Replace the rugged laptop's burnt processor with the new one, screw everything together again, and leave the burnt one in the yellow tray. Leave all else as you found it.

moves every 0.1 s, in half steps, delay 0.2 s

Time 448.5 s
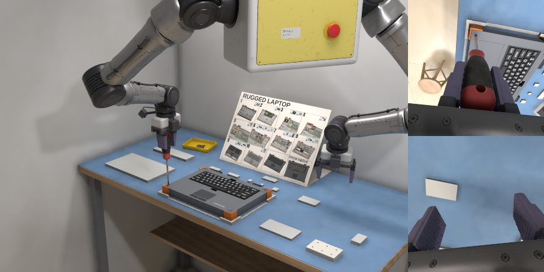C520 R611681637506598517594500467094e668602584 L469662663500600500575500566031e432588595

L502504498500622500500e488472522
L502504498500622500500
L502504498500622500500
L502504498500622500500
L500504498500622500500
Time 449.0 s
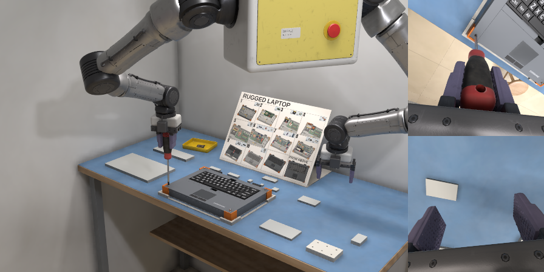C520 R611681637506598517594500467094e668602584 L469662663500600500592500462031e429581601

L500504498500622500500e495472523
L500504498500624502500
L500504498500624502500
L500504498500622502500
L498504498500622500500
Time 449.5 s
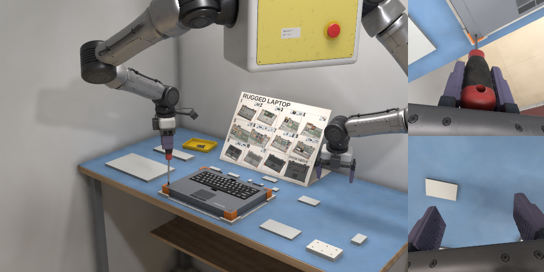C520 R611681637506598517594500467094e668602584 L470662663501600500506500400031e428574606

L498504498500622500500e498474520
L500504498502622502500
L500504500502622502500
L498504500500622500500
L498504500500624500500
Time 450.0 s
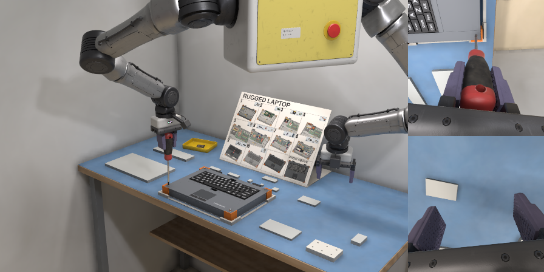C520 R611681637506598517594500467094e668602584 L469662662500600500412500452031e427568611

L500504500502622500500e505470528
L500504500502614500500
L500504502500572500500e507478521
L500504500502528500500
hold
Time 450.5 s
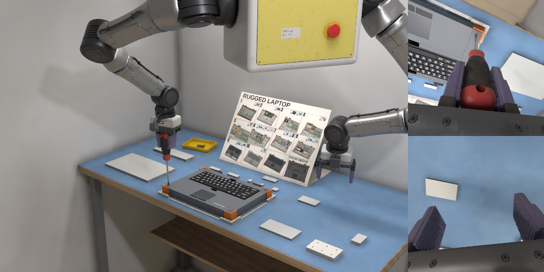C520 R611681637506598517594500467094e668602584 L469662662500600499417501556031e428561617

hold
L500494500500492500500
L500486500500478500500
L500484500502440500500
L500490500502404502500
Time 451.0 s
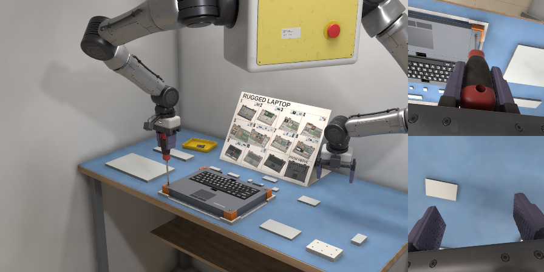C520 R611681637506598517594500467094e668602584 L469662662500600500424500565031e429560618

L502496498500388500500
L502496500500384500500
L502494500500384500500e496516484
L502494500500382500500
L502496502500384500500
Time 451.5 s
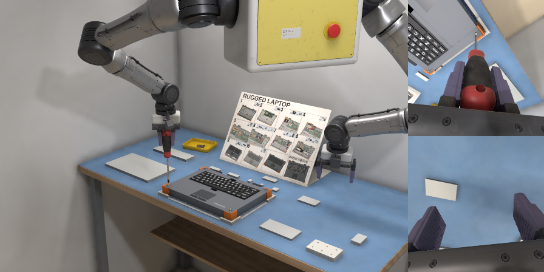C520 R611681637506598517594500467094e668602584 L469659662500600500401500488031e426564613

L500500500500384500500
L500500502500384500500
L500500502500384500500e502518486
L500500502500384502500
L500500502500384502500
